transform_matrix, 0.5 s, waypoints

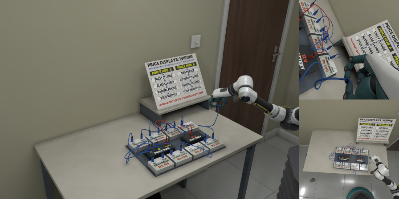R 485 -434 197, 13 -28 -95, 98 -12 16, 0, tips 16 36 105, 27 55 108, 7 45 63, -10 43 56, -22 42 51. Base. Camera 465 1041 899, 24 -87 -42, -96 -27 2
matrix: 0.157 0.979 0.126 0.485 0.953 -0.116 -0.281 -0.434 -0.261 0.164 -0.951 0.197; gripper: 0.000; thumb: 0.016 0.036 0.105; index: 0.027 0.055 0.108; middle: 0.007 0.045 0.063; ring: -0.010 0.043 0.056; little: -0.022 0.042 0.051
base: 0.000 0.000 0.000

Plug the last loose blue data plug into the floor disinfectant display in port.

matrix: 0.206 0.952 0.225 0.482 0.973 -0.225 0.060 -0.339 0.107 0.207 -0.972 0.224; thumb: 0.020 0.040 0.104; index: 0.019 0.052 0.105; middle: 0.007 0.046 0.062
